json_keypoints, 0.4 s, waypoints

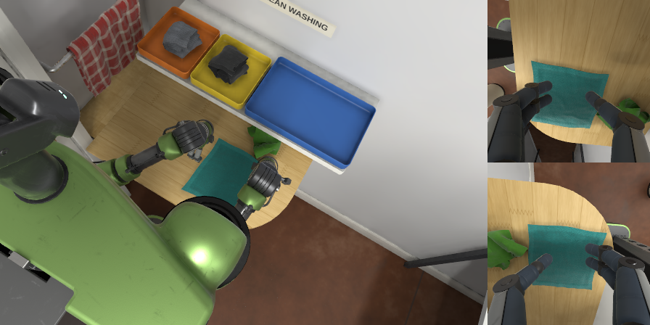R 420 -238 173, 0 -1 -100, -99 -17 1, 49, tips 0 -34 146, 12 33 147, -12 33 147. L 420 -3 173, 0 0 -100, 100 5 0, 50, tips 0 34 146, 12 -33 147, -12 -33 147. Base. Camera 15 -260 1284, 37 9 -93, 50 -86 11
{"right": {"points": [420.8, -236.9, 293.4, 454.5, -231.9, 173.2, 386.1, -243.7, 173.6], "thumb": [0.0, -33.8, 145.6], "index": [11.5, 32.7, 146.6], "middle": [-11.5, 32.9, 146.7]}, "left": {"points": [419.7, -2.3, 293.4, 454.8, -1.0, 173.4, 384.9, -4.4, 173.3], "thumb": [0.0, 34.2, 145.9], "index": [11.5, -32.9, 146.7], "middle": [-11.5, -32.7, 146.8]}, "base": [0.0, 0.0, 0.000]}

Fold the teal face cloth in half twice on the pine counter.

{"right": {"points": [422.8, -226.6, 138.4, 456.5, -221.6, 18.2, 387.9, -233.5, 18.6], "thumb": [0.0, -33.7, 145.6], "index": [11.5, 33.0, 146.7], "middle": [-11.5, 33.2, 146.8]}, "left": {"points": [429.1, -18.0, 138.8, 464.0, -16.9, 18.7, 393.7, -19.3, 18.9], "thumb": [0.0, 34.5, 145.9], "index": [11.5, -33.3, 146.8], "middle": [-11.5, -32.6, 147.1]}, "base": [0.1, 0.0, 0.000]}
